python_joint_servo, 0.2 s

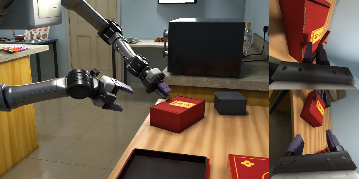R joints -27 -2 -14 126 -153 43 -110, 346 -62 147, 74 53 -42, 51 -2 86, 65. L joints 40 46 -82 104 -9 -29 -21, 500 137 112, 70 -48 -53, 44 -30 85, 15. Torso joints 566. Base. Camera 453 -1043 453, -7 96 -27, 100 7 0
right.servo_j([-0.465, -0.027, -0.240, 2.192, -2.670, 0.744, -1.922])
right.gripper.move(0.065)
left.servo_j([0.690, 0.795, -1.439, 1.820, -0.151, -0.509, -0.362])
left.gripper.move(0.015)
torso.move(0.566)
base.move(0.000, 0.000, 0.000)

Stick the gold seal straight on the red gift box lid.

right.servo_j([-0.466, -0.027, -0.240, 2.193, -2.670, 0.744, -1.922])
left.servo_j([0.714, 0.750, -1.447, 1.762, -0.129, -0.497, -0.371])
